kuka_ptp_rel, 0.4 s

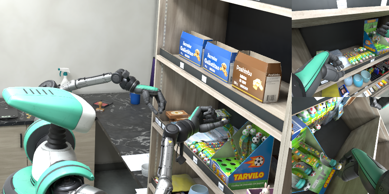R joints 101 58 -70 119 25 -45 -26, 578 -152 204, 93 -30 19, 31 95 2, 8, tips 14 30 124, 15 62 126, 7 44 67, -10 42 60, -21 40 55. L joints -9 109 43 113 117 -45 38, 472 196 124, 20 -56 -81, -95 10 -30, 5, tips 15 -37 125, 21 -57 125, 4 -57 125, -13 -57 122, -28 -60 109. Torso joints 300. Base. Camera -201 -1465 745, 33 89 -30, 94 -33 5

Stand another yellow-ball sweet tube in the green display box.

R: PTP_REL {A1 -0.91, A2 0.36, A3 0.03, A4 0.87, A5 -1.24, A6 -0.13, A7 0.83}
R: GRIP(0.0)
L: PTP_REL {A1 0.03, A2 -0.06, A3 -0.01, A4 0.02, A5 -0.01, A6 -0.03, A7 -0.02}
L: GRIP(5.3)
